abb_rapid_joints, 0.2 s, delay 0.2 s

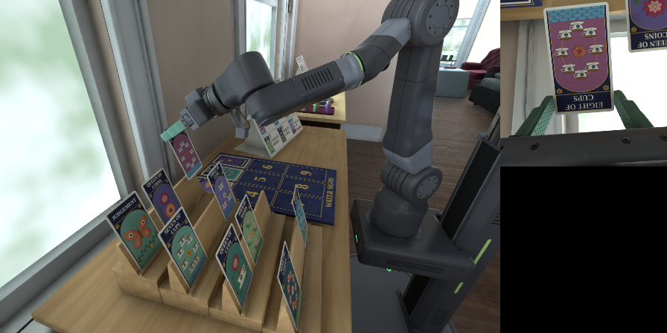R joints -32 26 80 -53 35 68, 680 226 265, 82 -2 -57, 3 100 0, 80. Torso joints 289. Base. Camera 375 724 467, 21 -85 -48, -97 -24 0
MoveAbsJ [-32.5,26.5,80.4,-52.8,35.4,68.4], vmax, fine, tool0;
g_MoveTo 79.5;
Set_torso [288.7];
Set_base [0.0,0.0,0.0];

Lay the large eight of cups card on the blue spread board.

MoveAbsJ [-29.8,26.0,64.3,-24.1,56.8,39.5], vmax, fine, tool0;
g_MoveTo 76.7;
Set_base [-0.1,-0.1,0.0];
